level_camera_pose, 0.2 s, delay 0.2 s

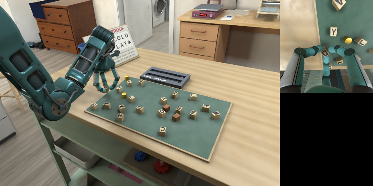R -167 437 721, 0 100 0, 43 0 -90, 23, tips 0 -22 152, 14 8 150, -18 11 152. Base. Camera 494, -3 55 83, 100 6 0
R458609430500600500543500410023t500500500i500500500m500500500 B500500500

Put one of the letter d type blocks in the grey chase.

R465605431526596513574489433008t500503499m505498498
